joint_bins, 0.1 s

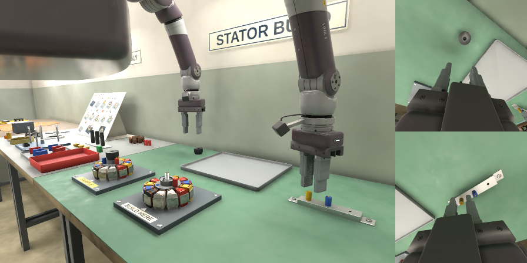R joints 0 80 -3 80 -1 22 9, 517 -191 49, 0 -1 -100, -15 -99 1, 25. L joints 14 59 18 77 0 26 20, 495 299 110, -1 0 -100, 57 -82 0, 46. Torso joints 858. Base. Camera 36 -474 259, 52 84 -17, 85 -53 -2

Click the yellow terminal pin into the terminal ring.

128 130 128 126 128 128 128 67 128 128 128 128 128 128 128 124 128 128 128 128
